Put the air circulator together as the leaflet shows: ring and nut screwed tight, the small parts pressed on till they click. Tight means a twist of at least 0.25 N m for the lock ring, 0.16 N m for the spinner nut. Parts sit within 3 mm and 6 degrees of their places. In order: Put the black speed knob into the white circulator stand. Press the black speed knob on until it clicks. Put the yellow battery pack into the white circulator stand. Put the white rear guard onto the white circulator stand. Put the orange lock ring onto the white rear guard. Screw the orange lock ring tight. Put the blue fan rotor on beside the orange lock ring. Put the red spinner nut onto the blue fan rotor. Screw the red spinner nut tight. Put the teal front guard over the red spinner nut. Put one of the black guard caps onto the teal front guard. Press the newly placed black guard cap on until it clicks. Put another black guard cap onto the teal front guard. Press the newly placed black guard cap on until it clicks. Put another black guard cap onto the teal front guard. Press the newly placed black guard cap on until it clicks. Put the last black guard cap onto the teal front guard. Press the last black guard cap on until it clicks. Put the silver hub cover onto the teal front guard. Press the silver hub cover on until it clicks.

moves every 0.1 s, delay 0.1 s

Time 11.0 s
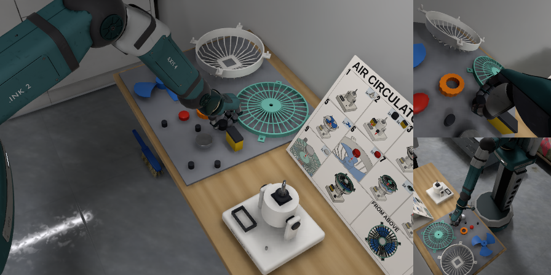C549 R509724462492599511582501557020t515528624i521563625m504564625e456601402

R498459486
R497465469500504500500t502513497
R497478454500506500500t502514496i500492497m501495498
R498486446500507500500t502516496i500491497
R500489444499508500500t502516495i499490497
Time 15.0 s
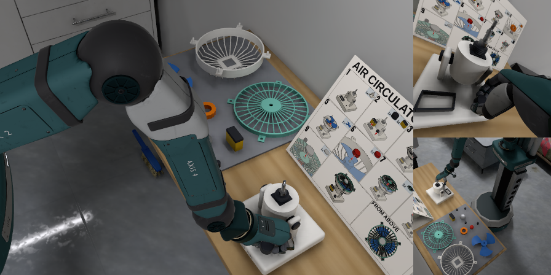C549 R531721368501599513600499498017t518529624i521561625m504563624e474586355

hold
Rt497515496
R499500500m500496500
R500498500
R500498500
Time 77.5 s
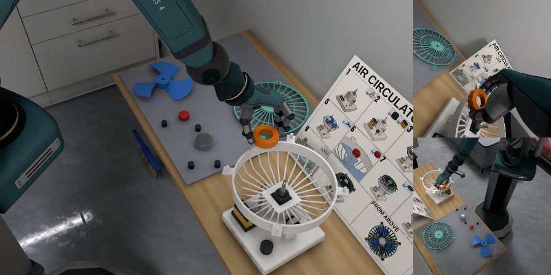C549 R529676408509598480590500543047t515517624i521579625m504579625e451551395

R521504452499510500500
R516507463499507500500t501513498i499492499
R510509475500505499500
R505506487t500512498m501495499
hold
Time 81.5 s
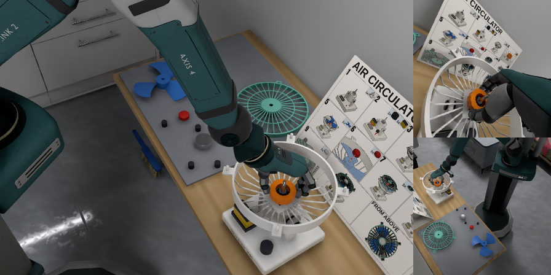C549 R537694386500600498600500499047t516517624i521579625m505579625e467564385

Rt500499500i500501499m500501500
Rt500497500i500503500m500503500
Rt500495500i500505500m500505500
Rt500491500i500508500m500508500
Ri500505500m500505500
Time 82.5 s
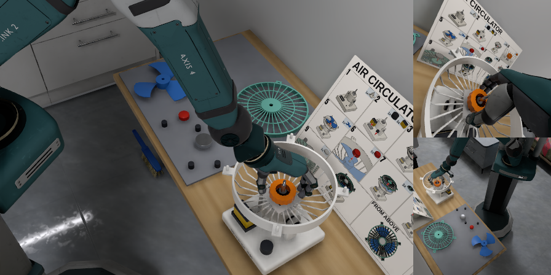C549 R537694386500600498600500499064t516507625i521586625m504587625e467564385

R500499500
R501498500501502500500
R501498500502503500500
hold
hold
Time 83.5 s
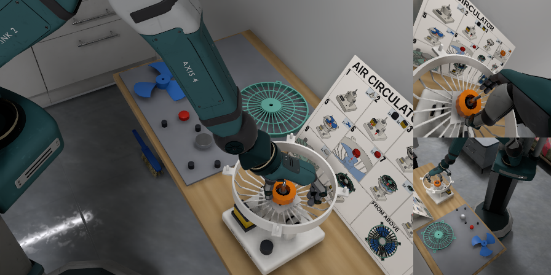C549 R542694380504600500600496492068t515503624i521586625m504587625e468565382

R496500519500496499500t501505500
R499500522500496500500t502506500
R506500520500496500500t503507500
R507500518500496501500t502508500
R488499516500497505500t501509500
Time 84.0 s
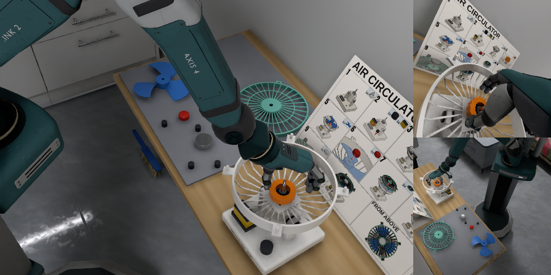C549 R542694389505600500600495499069t515502624i521586625m504587625e468565386

R468499511500498510500t500509500
R476499498500500508500t499502500
R497499485500503503500t499498500
R505501477500505501500t499496501m499495500
R500501473500506501500t500497500
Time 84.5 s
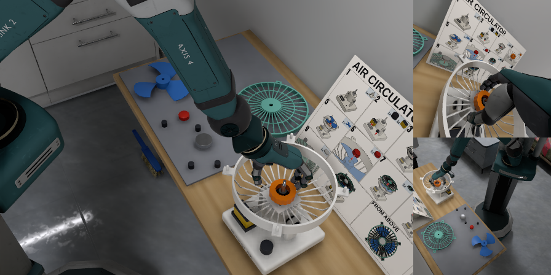C549 R535693389495600500600505499063t515510624i521586625m505590625e465562386

R493500474500506500500m498494500
R492500478500505499500
R512501486499502495500i499494500m500499500
R532502495499500490500i500493500m501502500
R523502506499498492500i500498500
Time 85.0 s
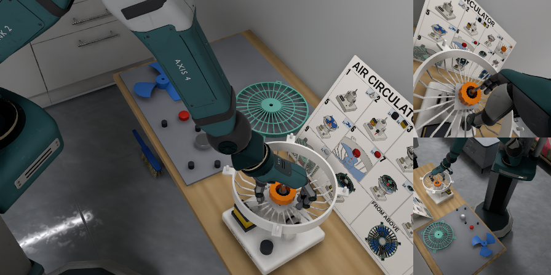C549 R538693379500600500600500492063t515508624i521586625m504584626e466563381

R503501514500497497500
R495499520500496499500i500501500
R499500522500496499500i500501500
R507501522500496500500t505504501
R508500520500497501500t505506501
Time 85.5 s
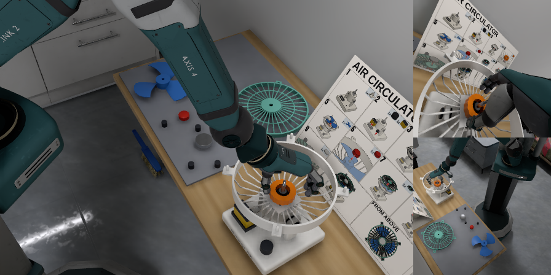C549 R541694387505600500600495498068t513503624i521586625m504586625e468565385

R487500515500497505500t504508501
R467499510500498510500t502508501
R476499497500501508500t499502500
R498499485500504503500t498499500
R505501477500505501500
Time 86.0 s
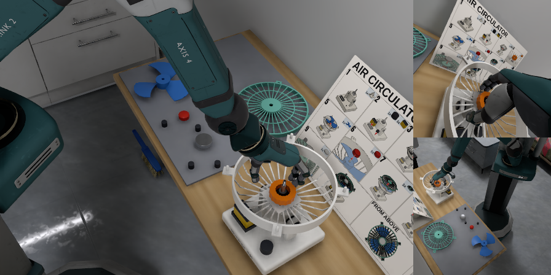C549 R534693391495600500600505500063t517510625i521586625m506591626e465562387

R501501473500506501500m498495499
R493500474500506500500t499499499m499495499
R491500478500505499500
R512501486499502495500t500499500i499494501m500500501
R532501495499500490500t500499500
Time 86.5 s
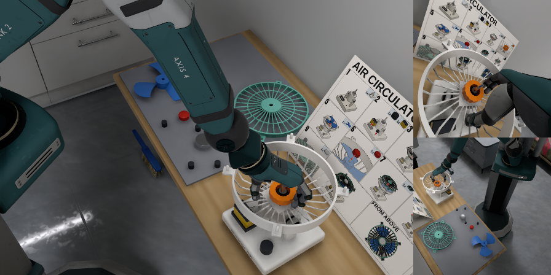C549 R534694380496600501600504491064t515508624i521589625m504585625e465562382

R524502506499498492500i500498500m500501500
R503501514500497497500
R495500520500496499500i500501500
R499500522500496499500t504504501i500501500
R507500522500496499500t505505501
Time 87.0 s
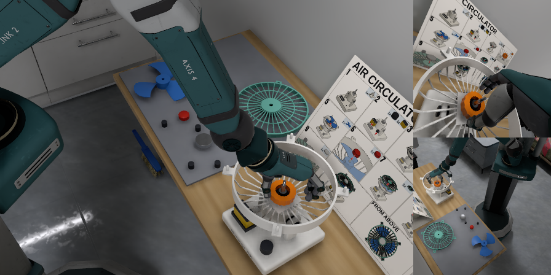C549 R541694385505600500600495496067t512504624i521586626m504586625e468565384

R507500520500496501500
R487499515500497506500t504509501
R468499510500499510500t502508500
R477499498500501507500t500502500
R498499485500503503500t498498500
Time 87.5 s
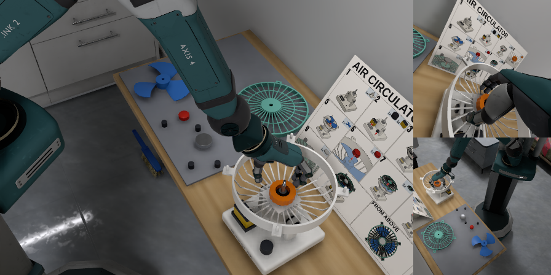C549 R535694392497600500600503501062t517509625i521586626m504586625e466563388

R505501477500505501500t498497500
R501501473500506501500m499495500
R493500474500506500500m499495500
R491500477500505499500m500496500
R512501485500503494500i499494500m500499500
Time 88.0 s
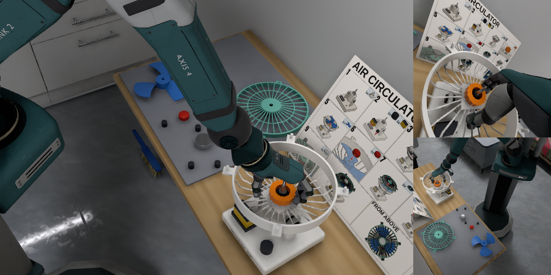C549 R534694382495600500600505494066t516508625i522591625m504586625e466563383

R532501495499500490500i499493500m500501500
R524502506499498493500i500498500
R504501515500497497500
R496499520500496498500i500501500
R499500522500496499500t505504500i500501500
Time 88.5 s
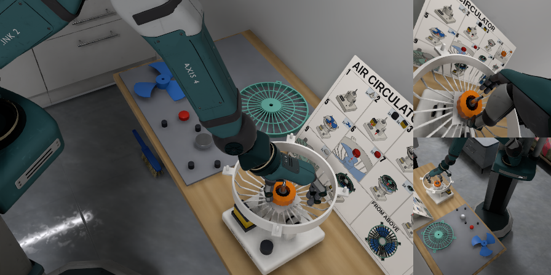C549 R541695383504600500600496494066t511504624i521585625m504586625e468566383

R506500521500496500500
R507500519500496501500t505507500
R488499516500497505500t504508500
R468498510500498510500t502508500
R476498497500501508500t499502500
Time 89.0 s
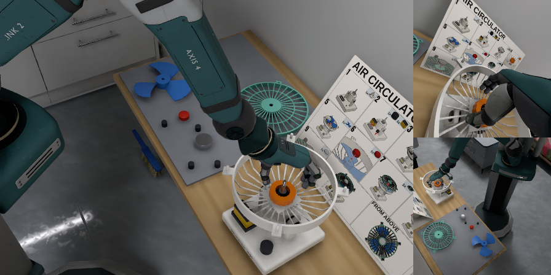C549 R538695392500600500600500501062t517509624i521586625m504586625e468565387

R498499487500503503500t498498500
R505501487500503501500
R502501493m499495500
hold
Rm499495500
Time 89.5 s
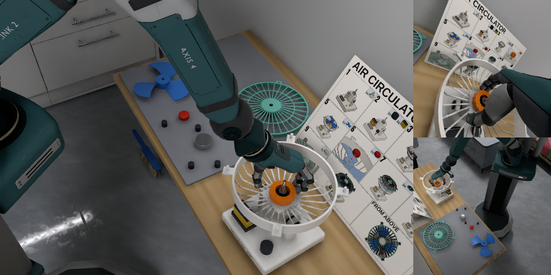C549 R535694389495600500600505499065t516508624i521586625m504589625e466563386

R500500497
R499500488500503500500m500494499
R497500478500505500500
R492500475500505500500m500494499
R492500477500505499500m500495500
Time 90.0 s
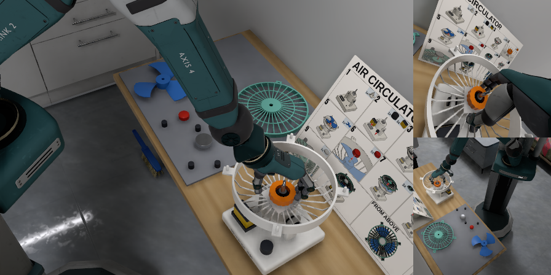C549 R535694385495600500600505495065t516508624i521589625m504587625e466563384

R512501486500503495500i499495500m500500501
R532502496499500490500i500494500m500503500
R524503506499498492500i500498500m500504500
R503501514500497497500
R496499519500496499500t502503501i500501500
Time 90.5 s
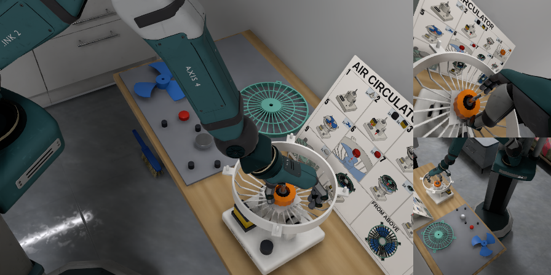C549 R542695381504600500600496493066t512504624i521585625m504586625e469566382

R500499522500495499500t504504501
R507500522500496499500t505505501
R507500520500496501500t505507501
R487499515500497506500t504509501
R468499510500498510500t502508500
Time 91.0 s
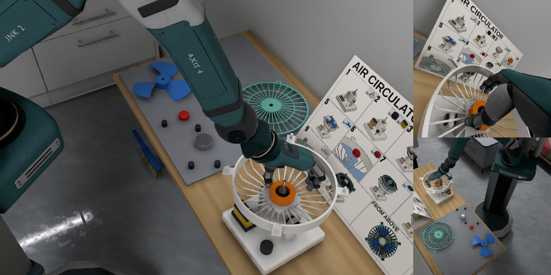C549 R542695391503600500600497501066t516505625i521586625m504586625e469567387

R477498497500501507500t499502500
R498499485500504503500t498498499
R505501477500505501500t498497500m499497500
R500501473500506500500m499495500
R493500474500506500500m499495500
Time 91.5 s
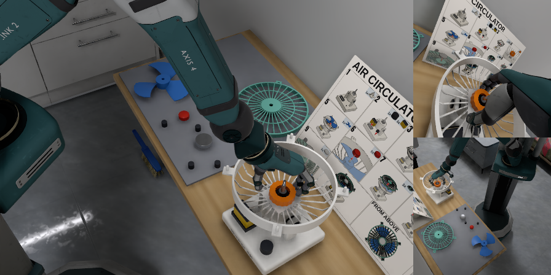C549 R535695386495600500600505497065t516508624i521587625m504589625e466564385

R492500478500505499500m500496500
R512501486499502495500i499494501m500499500
R532502495499500490500i499493501m500501500
R523502506499498492500i500498500
R503501514500497497500
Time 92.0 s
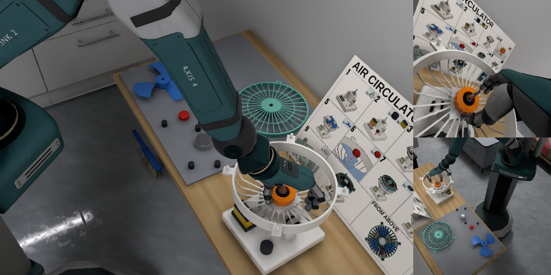C549 R542695379504600500600496492064t515506624i521585626m504585625e468566381

R496499520500496499500i500501500
R500499522500496499500i500501500
R507500522500496499500t505504500
R507500520500496501500t505507500
R488499515500497506500t504509500
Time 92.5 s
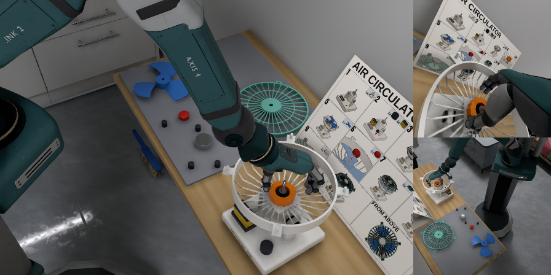C549 R542695389505600500600495499069t515502624i521586625m504586625e469567386

R468498510500498510500t502508500
R476498497500501507500t500502500
R497499485500504503500t498498500
R505501477500505501500
R501501473500506501500m499495499
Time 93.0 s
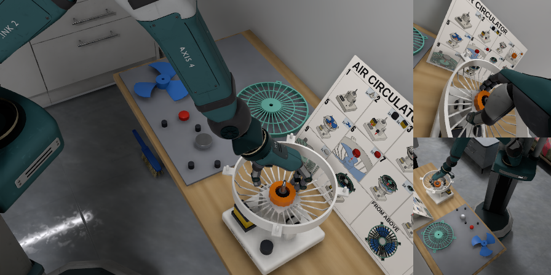C549 R535695389495600500600505499064t516509624i521586625m505590625e466564386

R493500474500506500500m499495499
R490500480500505499500m500496500
R501502498500500497500i499494500m500500501
R514503517499496496500i499493500
R514502518499496496500i500493500
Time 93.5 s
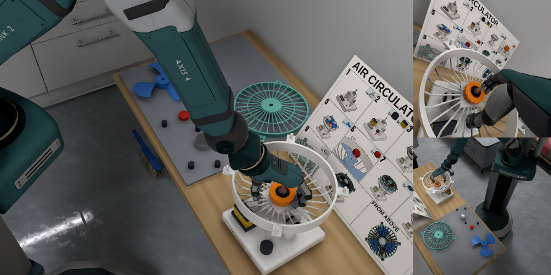C549 R535695382497600501600503493064t515508624i520589625m504585625e466564382

R506501508500498498500i501497501
R501500501i501501500
hold
hold
hold
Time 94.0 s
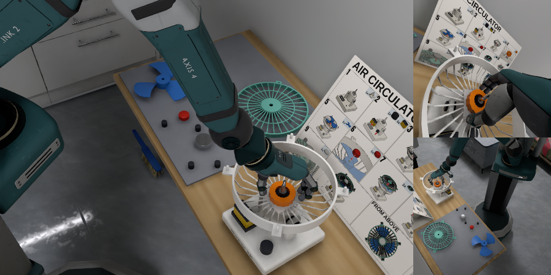C549 R538696385500600500600500496063t515508624i521586625m504586626e468565384

R500500500
hold
hold
hold
R500500500
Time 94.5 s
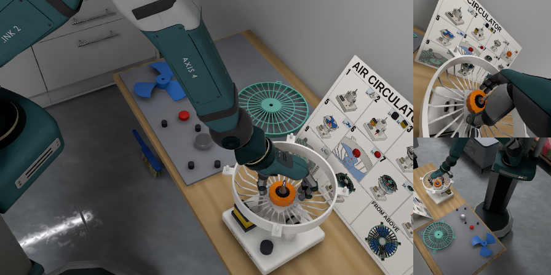C549 R538696386500600500600500496063t515508624i521586625m504586626e468565384

hold
hold
R510499487500502497500
R517499478500504495500
R509499489500502496500
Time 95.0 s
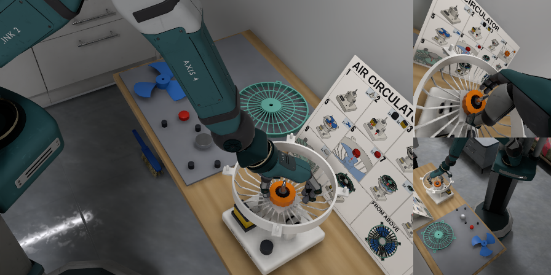C549 R540696382502600500600498494066t516505624i521586625m504586626e468566383

R499499507500498498500
R496500519500496499500t501505501
R500500522500496499500t503506501
R506500520500496500500t504507501
R507500519500496501500t505508501
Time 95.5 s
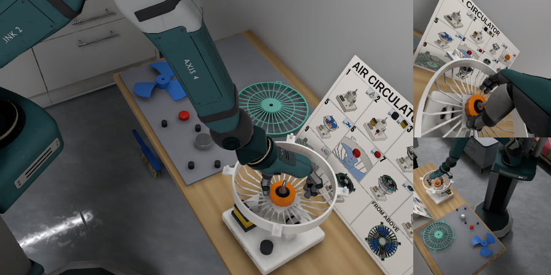C549 R541696387505600500600495498068t513503624i521586625m504586626e469566385

R488499516500497505500t504509501
R468499511500498510500t502508500
R476498497500501508500t499501500
R497499485500504503500t498497500
R505501477500505501500t498496500
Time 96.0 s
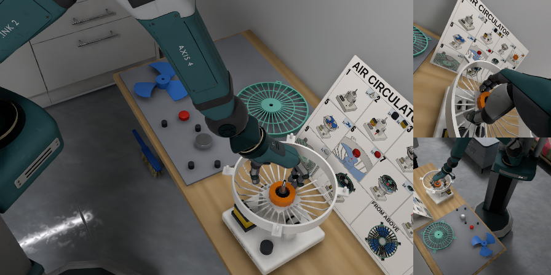C549 R534695391495600500600505501062t517511625i521586625m505591626e466564387

R501501473500506500500m499495499
R493499474500506500500m499494499
R492499477500505499500
R512501485499503495500i499494501m500499500
R531502496499500490500i499493501m500501500
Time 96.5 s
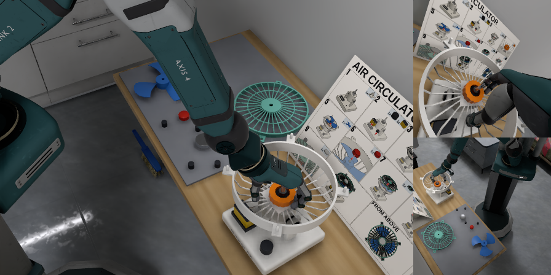C549 R534695380496600501600504491065t515507625i522590625m504585625e466563382

R524501506499498492500i499497500
R503500514500497497500i499500500
R495499519500496499500i500501500
R499500522500496499500t505504500
R507500522500496499500t505505500
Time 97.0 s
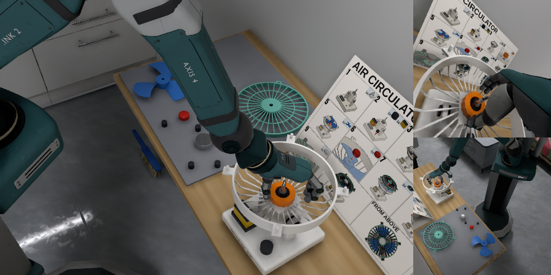C549 R541696384505600500600495496066t512504624i521586625m504586625e469566384

R509500518499496500500t505506500
R497500501496494503500t504508500
R484501487492492505500t501508500
R485501488489488503500t499506500
R493500496489485500500t497502500
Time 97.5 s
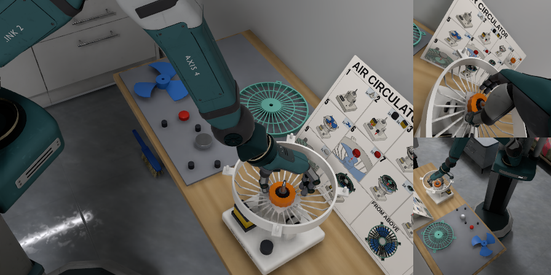C549 R538696387501600492600499508061t518510624i521586626m504586625e468566386

R498501501489485498500t498498500
R499501502490486498500t498497500
R499500501493491498500t499497500
Rt499498500
hold
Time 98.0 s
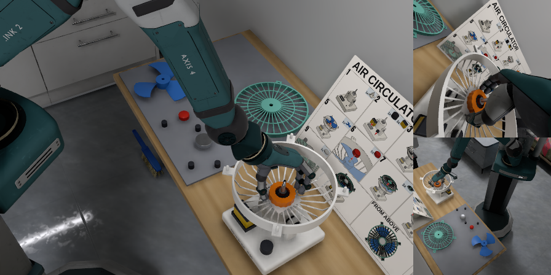C549 R537696386507597477595500530062t516509624i521586626m504586625e468565386

hold
R499500500501502501500t500511500i500489500m500489500
R499501499503503502500i500494500m500497500
R500500499502503501500t500505500i500497500m500497500
Ri500499500m500499500
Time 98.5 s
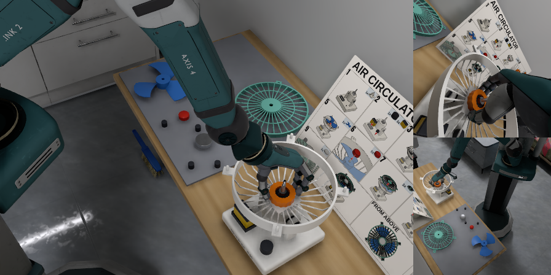C549 R537696386506598479596501527050t515515624i521580626m504581625e468565386

R500500500t501515498i500487498m500493499
Rt502532492i499477495m501488497
Rt503540487i499472493m501486496
Rt503538488i499474494
Ri499473493m500486497
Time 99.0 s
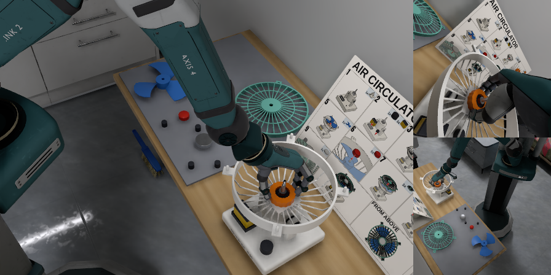C549 R537696386506598479596500527045t515518624i521578625m504578625e468565386

Rt503534490i499475494m500487497
Rt503529493i499479496m500489498
Rt502524495i500482497m501491499
R500500500502503500500t502520496i500485498m501493499
R500500500504506501500t501516497i500487498m501494499
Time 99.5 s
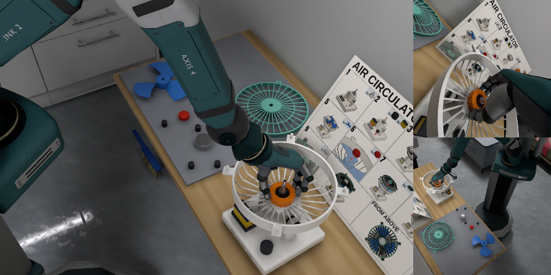C549 R537696386505598479596500527046t515517624i521578625m504578625e468565386

R500500499506508502500t502514498i499489499
R500500499506509502500t502513498i499490499m500495499
R500500499506509501500t503517497i499488498m500494499
R500500498507509501500t503520496i499486497m500493498
R500500498507510501500t503521496i499485497m500492498
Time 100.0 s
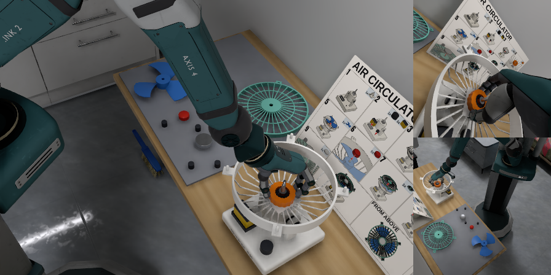C549 R537696386501599489599500512046t514516624i521578626m504578625e468565385

R500500498507510500500t503522495i499484497
R499499499507510500500t503524495
R499499499507510500500i499483497
R499499499507509500500m501492499
R499499499506509499500
